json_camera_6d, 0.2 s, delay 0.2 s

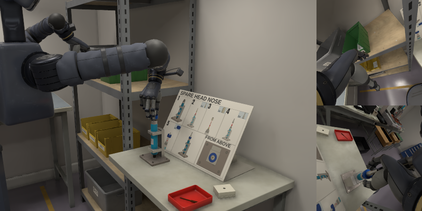R -17 38 1194, 1 97 25, -35 24 -91, 41, tips 15 19 124, 24 75 125, 6 75 126, -10 40 66, -21 39 59. L -360 -195 1366, 0 97 24, -71 18 -68, 96, tips 15 12 123, 21 -106 124, 4 -106 125, -13 -107 122, -28 -104 102. Base. Camera 532, -1 -97 -25
{"right": {"position": [-0.017, 0.038, 1.194], "rotation": [0.938, 0.076, -0.337, -0.346, 0.236, -0.908], "gripper": 0.041, "thumb": [0.015, 0.019, 0.124], "index": [0.024, 0.075, 0.125], "middle": [0.006, 0.075, 0.126], "ring": [-0.010, 0.040, 0.066], "little": [-0.021, 0.039, 0.059]}, "left": {"position": [-0.360, -0.195, 1.366], "rotation": [0.706, 0.170, -0.688, -0.708, 0.176, -0.684], "gripper": 0.096, "thumb": [0.015, 0.012, 0.123], "index": [0.021, -0.106, 0.124], "middle": [0.004, -0.106, 0.125], "ring": [-0.013, -0.107, 0.122], "little": [-0.028, -0.104, 0.102]}, "base": [0.000, 0.000, 0.000]}

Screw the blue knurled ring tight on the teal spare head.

{"right": {"position": [-0.018, 0.038, 1.195], "rotation": [0.938, 0.077, -0.339, -0.347, 0.234, -0.908], "gripper": 0.028, "thumb": [0.015, 0.025, 0.124], "index": [0.024, 0.068, 0.125], "middle": [0.007, 0.066, 0.126], "ring": [-0.010, 0.040, 0.066], "little": [-0.021, 0.039, 0.059]}, "left": {"position": [-0.361, -0.195, 1.366], "rotation": [0.706, 0.169, -0.688, -0.708, 0.176, -0.684], "gripper": 0.096, "thumb": [0.015, 0.012, 0.123], "index": [0.021, -0.106, 0.124], "middle": [0.004, -0.106, 0.125], "ring": [-0.013, -0.107, 0.122], "little": [-0.028, -0.104, 0.102]}, "base": [0.000, 0.000, 0.000]}
